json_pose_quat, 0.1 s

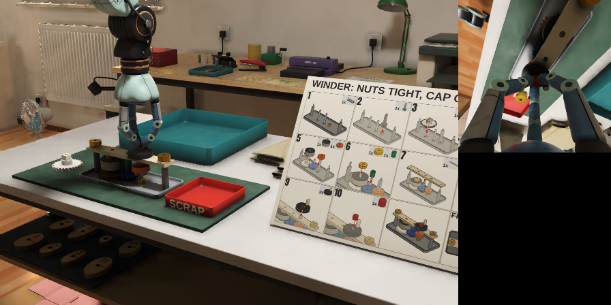R 488 -38 115, -1 0 -100, 100 -1 -1, 9, tips 0 -11 146, 13 7 146, -10 5 146. Base. Camera -369 -826 460, 80 52 -31, 54 -84 -1
{"arm": {"position": [0.488, -0.038, 0.115], "rotation": [0.004, -0.710, -0.704, 0.000], "gripper": 0.009, "thumb": [0.000, -0.011, 0.146], "index": [0.013, 0.007, 0.146], "middle": [-0.010, 0.005, 0.146]}, "base": [0.000, 0.000, 0.000]}

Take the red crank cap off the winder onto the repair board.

{"arm": {"position": [0.488, -0.038, 0.121], "thumb": [0.000, 0.006, 0.135], "index": [-0.012, -0.008, 0.129], "middle": [0.015, -0.008, 0.128]}}
